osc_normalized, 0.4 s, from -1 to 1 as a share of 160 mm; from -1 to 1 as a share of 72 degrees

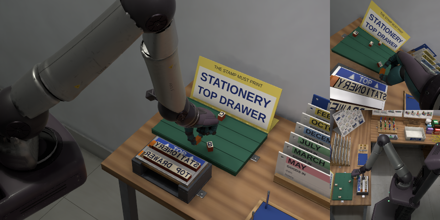R 507 -55 91, 0 0 -100, 99 16 0, 7, tips 15 31 124, 17 63 125, 6 44 67, -10 40 59, -21 39 54. Base. Camera -167 -778 1087, 46 59 -67, 77 -63 -3

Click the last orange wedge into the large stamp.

[-0.487, 0.302, 0.001, 0.001, 0.002, 0.042, 1.00, 0.000, 0.000, 0.000, 0.000, 0.000, 0.000, 0.000, 0.000, -0.017, 0.001, 0.004, -0.009, -0.003, 0.007, -0.007, 0.000, 0.000, 0.000]
